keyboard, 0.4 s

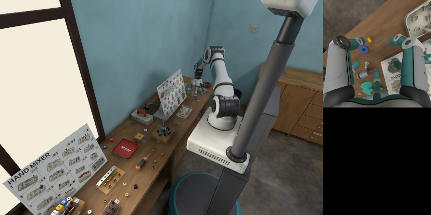R 327 849 1370, 0 100 0, -89 0 45, 98, tips 0 -57 147, 54 -17 147, 33 46 147, -34 46 147, -54 -17 147. Base. Camera 958, 1 60 80, 100 -2 0

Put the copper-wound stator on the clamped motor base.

> f1 w1 B 1 -105 -0.1
